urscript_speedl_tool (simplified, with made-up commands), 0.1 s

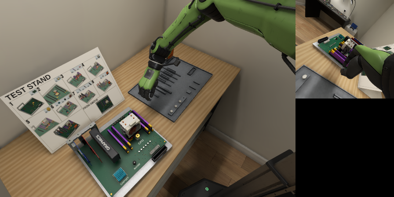R 6 611 502, 0 100 -6, -58 -5 -81, 0, tips 16 35 122, 17 57 123, 7 44 72, -10 41 65. Base. Camera 730, 0 78 63, 100 0 0

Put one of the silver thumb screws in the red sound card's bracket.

speedl(in_tool([0.162, -0.108, 0.094, 0.02, 0.28, 0.38]), a=5)
rq_move(218)
set_thumb([0.000, 0.000, 0.000])
set_index([0.000, 0.000, 0.000])
set_middle([0.000, 0.000, 0.000])
set_ring([0.000, 0.000, 0.000])
set_base([0.000, 0.000, 0.00])
